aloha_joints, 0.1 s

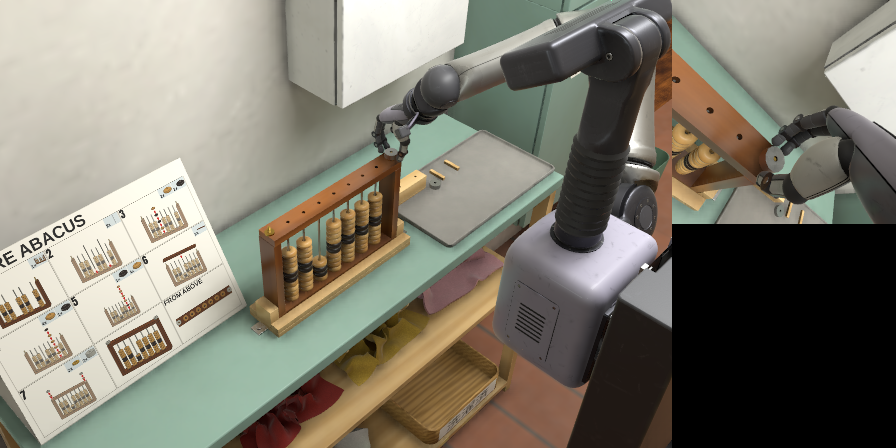R joints 155 37 32 120 -89 -48 75, 488 -128 226, -1 0 -100, 100 -8 -1, 28, tips 12 19 104, 20 60 105, 5 60 105, -8 34 54. Torso joints 721. Base. Camera -277 762 1086, 54 -52 -66, -70 -71 0
[2.698, 0.653, 0.552, 2.096, -1.559, -0.832, 1.302, 0.35, 0.012, 0.019, 0.104, 0.020, 0.060, 0.105, 0.005, 0.060, 0.105, -0.008, 0.034, 0.054, 0.721, 0.000, 0.000, 0.000]

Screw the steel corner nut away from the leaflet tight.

[2.592, 0.895, 0.652, 2.034, -1.368, -0.729, 0.513, 0.36, 0.012, 0.019, 0.104, 0.020, 0.060, 0.105, 0.005, 0.060, 0.106, -0.008, 0.034, 0.055, 0.720, 0.000, 0.000, 0.000]
